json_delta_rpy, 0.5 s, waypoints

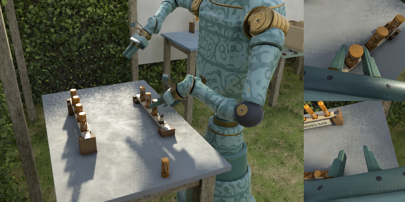R 410 -349 221, 75 13 -65, 16 -99 -1, 38. L 368 -24 82, 57 -57 -59, -71 -71 0, 33. Base. Camera 740 1080 661, -28 -86 -44, -95 31 0

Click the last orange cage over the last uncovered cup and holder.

{"right": {"position": {"x": 0.1, "y": -0.1, "z": -0.1}}, "left": {"position": {"x": 1.3, "y": 1.6, "z": 22.9}, "rotation": {"roll": 0.3, "pitch": 1.0, "yaw": 0.0}, "grip": 0.42}, "base": {"forward": -0.1, "left": 0.1, "turn_left": 0.0}}
